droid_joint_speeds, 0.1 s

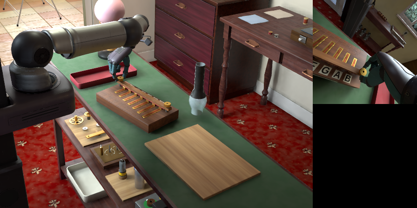R joints -8 95 73 43 -55 100 -133, 510 291 83, 1 -1 -100, -100 -4 -1, 10, tips 14 28 124, 16 64 125, 7 43 72, -10 41 64, -21 39 58. Torso joints 804. Base. Camera -311 -1161 940, 49 71 -51, 83 -56 2

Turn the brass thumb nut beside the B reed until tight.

[0.66, -0.01, 0.06, 0.84, 0.16, -1.09, 1.52, 1.00, 0.000, 0.000, 0.000, 0.000, 0.000, 0.000, 0.000, 0.001, -0.016, 0.000, 0.000, -0.016, 0.000, 0.000, 0.000, 0.000, 0.000, 0.000, 0.00]
